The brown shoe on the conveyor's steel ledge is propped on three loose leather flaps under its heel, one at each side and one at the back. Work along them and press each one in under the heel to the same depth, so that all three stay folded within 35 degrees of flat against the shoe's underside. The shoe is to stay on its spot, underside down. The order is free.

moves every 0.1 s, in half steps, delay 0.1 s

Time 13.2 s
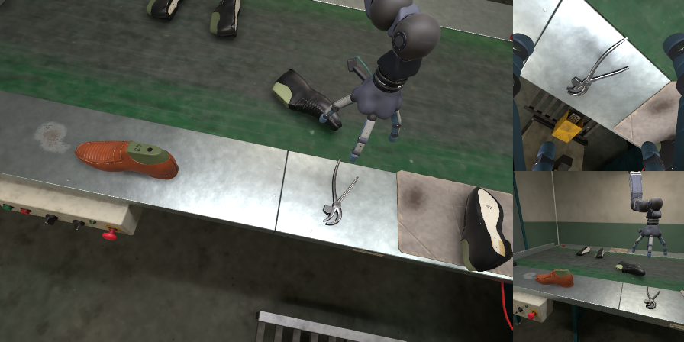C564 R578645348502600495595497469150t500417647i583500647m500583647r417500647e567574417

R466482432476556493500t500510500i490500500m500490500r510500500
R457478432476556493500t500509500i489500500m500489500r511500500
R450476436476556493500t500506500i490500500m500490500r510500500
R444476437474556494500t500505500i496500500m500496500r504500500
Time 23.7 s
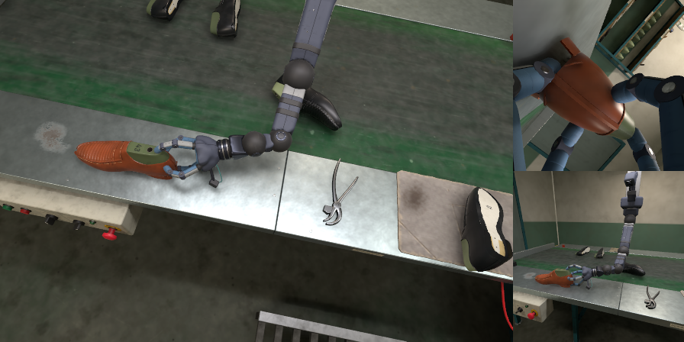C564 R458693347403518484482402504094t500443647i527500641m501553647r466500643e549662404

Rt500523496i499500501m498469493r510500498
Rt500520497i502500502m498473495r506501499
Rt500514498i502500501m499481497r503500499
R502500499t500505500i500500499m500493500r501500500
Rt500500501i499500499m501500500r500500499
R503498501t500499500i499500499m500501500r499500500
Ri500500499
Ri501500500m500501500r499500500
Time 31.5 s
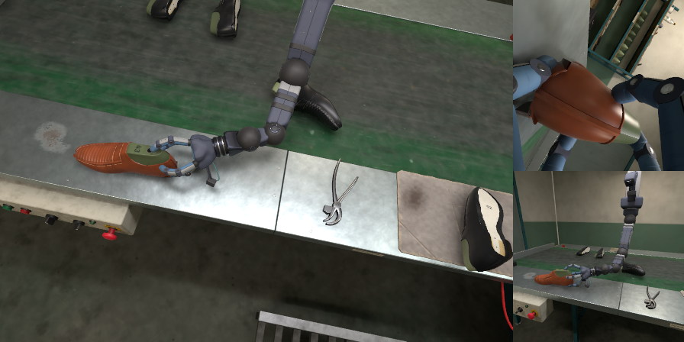C564 R455693346404515475479405522099t500439647i527501642m502553647r455502646e548668411

Ri501500500
R502500499t500499500i502500500r499500500
Rt500499500i503500500m500501500r498500500
R508498498t500495500i508500501m500505500r493500500
R515494499t500491500i518500503m498510500r485498500
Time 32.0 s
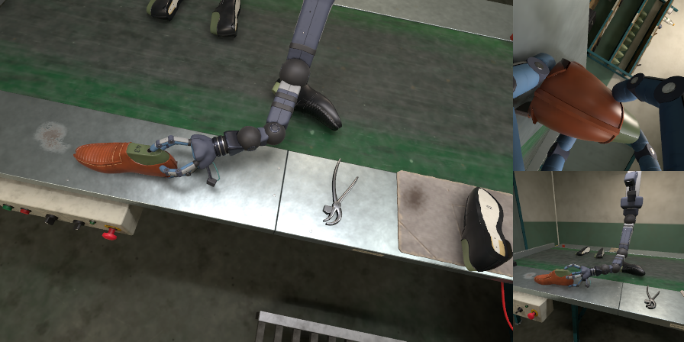C564 R455692346405515474479405522102t500437647i528501642m503555647r454502646e548668411

R524492498502500499500t500489500i524500504m498511500r482498501
R533492498505500497500t500495500i524499503m498507500r487498500
R533486498511502492500t500496500i520499502r493499500
R528480501518502486500t500497499i514500500
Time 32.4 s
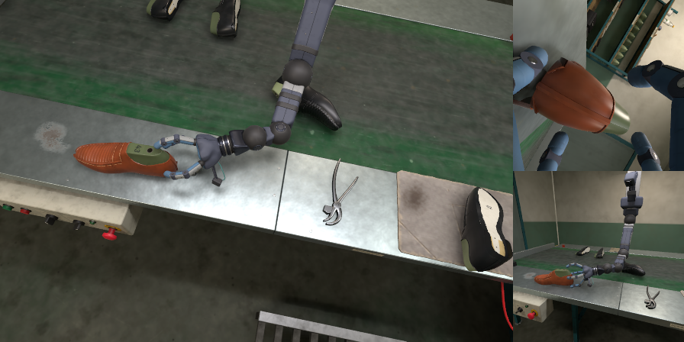C564 R460691345405516474478405520121t500428647i551500646m501565647r437501647e551669412

R515480503521502484500t500500499i509500500
R508488507522502482500t500503500
R504494507518502486500t500504500
R502498504508500494500t500504501
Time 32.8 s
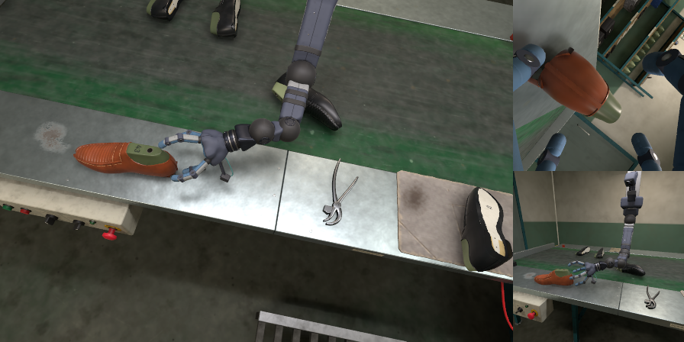C564 R464688346407531479467406507122t500427646i564500647m500565647r435500647e552668410

Rt500503500
Rt500503500
Rt500503500
R498500510508500502500t500503500
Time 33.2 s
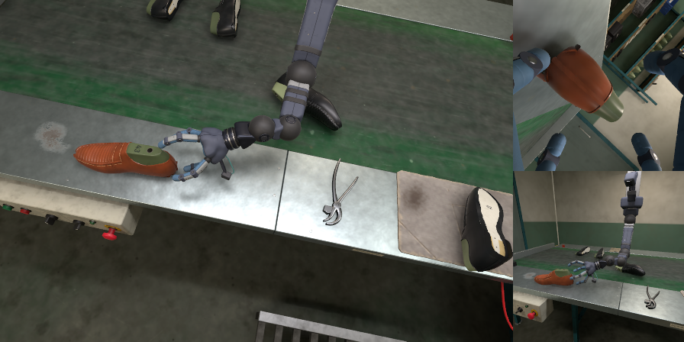C564 R465688347408534480464407503117t500432647i565500647m500565647r435500647e552668410

R499502523519500506500
R494508528526500506500
R487512523528500506500
R477514517528500506500
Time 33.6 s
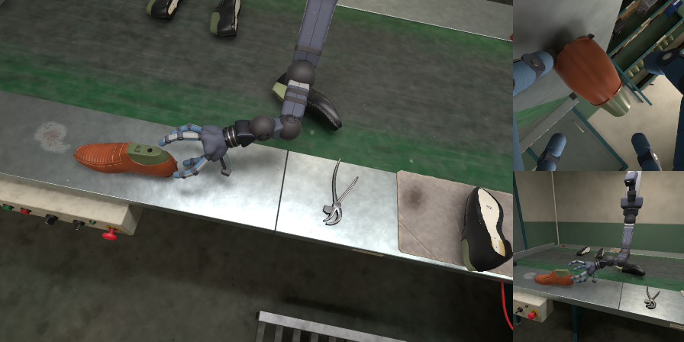C564 R464689351407534484467406492115t500435647i565500647m500565647r435500647e552668410

R471516509528500506500
R469516501522500504500
R470514498514500501500
R478510501498502501500
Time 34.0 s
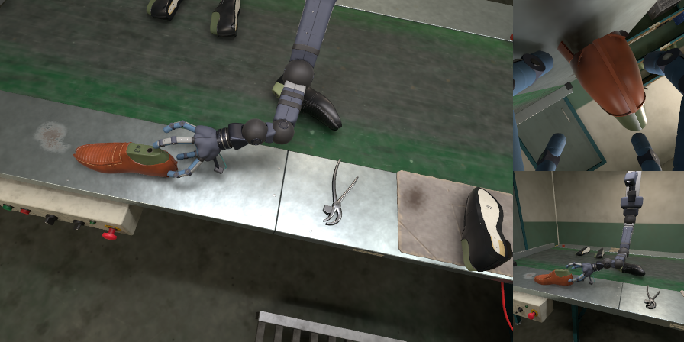C564 R458692353406533490471408473115t500435647i565500647m500565647r435500647e549665408

R490506507483506502500
R497502511473508501500
R497502511470510503500t500498500
R497502511471510504500
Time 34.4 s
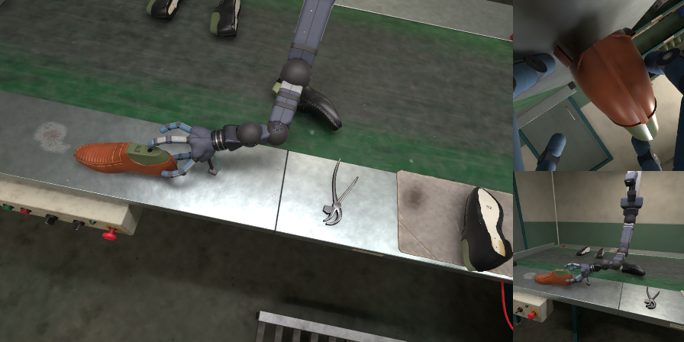C564 R455693354405531491471406483113t500437647i565500647m500565647r435500647e547665408

R501502506471508504500t500497500
R502502504471508504500t500496500
R501502502471508504500t500495500i496501501
R501502502472506503500t500494499i495501500
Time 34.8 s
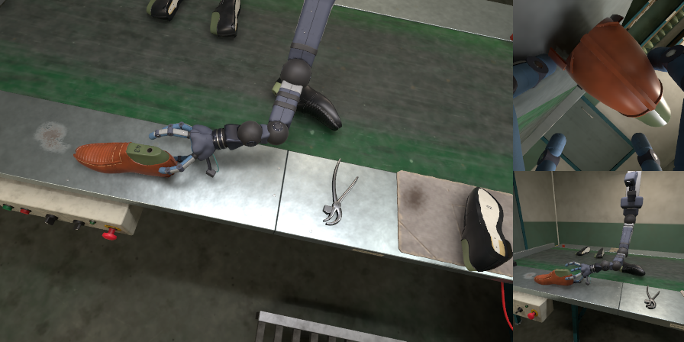C564 R455693356404526491474404508111t500438647i569499646m500565647r435500647e548666409

R502504504474506502500t500493499i494502500
R503504501474506502500i493502500
R502504499477506503500t500491499i492503501
R502504499485504501500t500491499i491502501
